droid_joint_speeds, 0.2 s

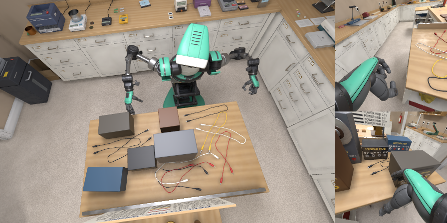R joints 94 133 -57 128 109 -54 45, 404 -450 107, 29 38 -88, 83 -56 3, 96, tips 15 -12 123, 21 106 124, 7 98 127, -13 107 122, -28 104 102. L joints 136 122 -81 138 90 -79 60, 398 397 97, 27 -40 -88, -82 -57 0, 14, tips 18 -26 107, 17 -67 108, 7 -43 74, -10 -41 66, -22 -39 59. Torso joints 100. Base. Camera 949 -232 1110, -43 0 -90, 12 99 -5

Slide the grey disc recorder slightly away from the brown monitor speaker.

[0.00, -0.01, -0.02, -0.02, 0.00, 0.01, -0.02, 0.00, 0.000, 0.000, 0.000, 0.000, 0.000, 0.000, -0.012, 0.016, -0.006, 0.000, 0.000, 0.000, 0.000, 0.000, 0.000, 0.00, -0.02, 0.01, 0.01, -0.01, -0.01, 0.02, 0.85, 0.000, 0.000, 0.000, 0.000, 0.000, 0.000, 0.000, 0.000, 0.000, 0.000, 0.000, 0.000, 0.000, 0.000, 0.000, 0.000, 0.005, -0.022, 0.00]
